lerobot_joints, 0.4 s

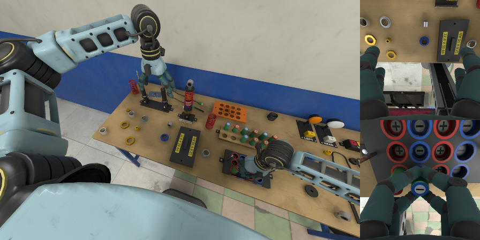R joints 70 65 -102 126 -116 71 -23, 342 -222 861, 0 0 -100, -1 -100 0, 0, tips 19 -4 131, 19 7 131, -19 6 131, -19 -5 131. L joints 104 55 -92 102 -80 98 -42, 470 238 1116, 0 0 -100, 0 -100 0, 112, tips 19 66 131, 19 -66 131, -19 -66 131, -19 66 131. Torso joints 758. Base. Camera 122 23 1447, 55 19 -81, 32 -95 0
{"right_j1.pos": 70.3, "right_j2.pos": 64.6, "right_j3.pos": -102.4, "right_j4.pos": 125.7, "right_j5.pos": -115.7, "right_j6.pos": 71.2, "right_j7.pos": -23.0, "right_grip.pos": 0, "right_thumb_x.pos": 18.9, "right_thumb_y.pos": -4.4, "right_thumb_z.pos": 130.7, "right_index_x.pos": 18.6, "right_index_y.pos": 6.6, "right_index_z.pos": 131.1, "right_middle_x.pos": -18.6, "right_middle_y.pos": 5.8, "right_middle_z.pos": 130.5, "right_ring_x.pos": -18.6, "right_ring_y.pos": -5.3, "right_ring_z.pos": 130.7, "left_j1.pos": 104.4, "left_j2.pos": 54.7, "left_j3.pos": -91.7, "left_j4.pos": 102.2, "left_j5.pos": -79.7, "left_j6.pos": 98.1, "left_j7.pos": -41.9, "left_grip.pos": 100, "left_thumb_x.pos": 18.6, "left_thumb_y.pos": 66.1, "left_thumb_z.pos": 131.0, "left_index_x.pos": 18.6, "left_index_y.pos": -66.1, "left_index_z.pos": 131.0, "left_middle_x.pos": -18.6, "left_middle_y.pos": -66.1, "left_middle_z.pos": 131.0, "left_ring_x.pos": -18.6, "left_ring_y.pos": 66.1, "left_ring_z.pos": 131.0, "t1.pos": 757.5, "forward.pos": 0.0, "left.pos": 0.0, "turn_left.pos": 0.0}

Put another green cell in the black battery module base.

{"right_j1.pos": 69.6, "right_j2.pos": 64.2, "right_j3.pos": -102.7, "right_j4.pos": 125.0, "right_j5.pos": -116.5, "right_j6.pos": 70.5, "right_j7.pos": -22.9, "right_grip.pos": 0, "right_thumb_x.pos": 18.9, "right_thumb_y.pos": 0.1, "right_thumb_z.pos": 127.6, "right_index_x.pos": 18.6, "right_index_y.pos": -3.4, "right_index_z.pos": 125.6, "right_middle_x.pos": -18.6, "right_middle_y.pos": -3.2, "right_middle_z.pos": 125.5, "right_ring_x.pos": -18.6, "right_ring_y.pos": 3.2, "right_ring_z.pos": 125.7, "left_j1.pos": 104.4, "left_j2.pos": 54.6, "left_j3.pos": -91.7, "left_j4.pos": 102.1, "left_j5.pos": -79.7, "left_j6.pos": 98.1, "left_j7.pos": -41.9, "left_grip.pos": 100, "left_thumb_x.pos": 18.6, "left_thumb_y.pos": 66.1, "left_thumb_z.pos": 131.0, "left_index_x.pos": 18.6, "left_index_y.pos": -66.1, "left_index_z.pos": 131.0, "left_middle_x.pos": -18.6, "left_middle_y.pos": -66.1, "left_middle_z.pos": 131.0, "left_ring_x.pos": -18.6, "left_ring_y.pos": 66.1, "left_ring_z.pos": 131.0, "t1.pos": 757.5, "forward.pos": 0.0, "left.pos": 0.2, "turn_left.pos": 0.0}
